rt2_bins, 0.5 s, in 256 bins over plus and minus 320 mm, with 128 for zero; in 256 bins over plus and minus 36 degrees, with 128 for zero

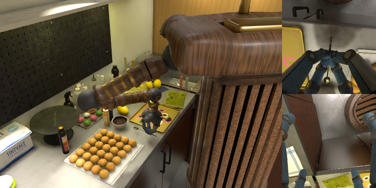R 426 -359 231, 0 0 -100, 4 100 0, 195, tips 0 -110 179, 109 0 179, 0 109 179, -109 0 179. L 306 309 52, 5 7 -100, -98 -20 -6, 0, tips 0 9 179, 8 2 179, -1 -9 180, -9 -1 180. Base. Camera -859 525 1035, 85 -11 -51, -14 -99 0

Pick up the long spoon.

0 128 128 128 128 128 128 0 128 128 128 128 128 128 128 128 128 128 128 128 133 136 153 111 143 125 255 128 127 127 126 128 126 128 130 126 130 128 126 128 128 128
